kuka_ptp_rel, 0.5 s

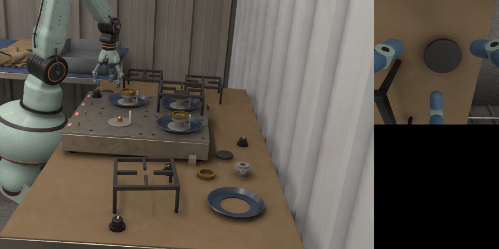R joints -53 -5 138 -14 42 -87, 163 224 61, 0 -2 -100, -87 50 -1, 83, tips 0 -50 147, 43 25 147, -43 24 146. Torso joints 181. Base. Camera 498 -1700 659, 1 93 -37, 100 2 7

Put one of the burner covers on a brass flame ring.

PTP_REL {A1 -1.11, A2 1.78, A3 0.09, A4 -0.65, A5 -1.57, A6 1.86}
GRIP(80.4)
SET_thumb({thumb_x 0.0, thumb_y 2.6, thumb_z 0.0})
SET_index({index_x -1.9, index_y -1.1, index_z 0.0})
SET_middle({middle_x 2.6, middle_y -1.0, middle_z 0.0})
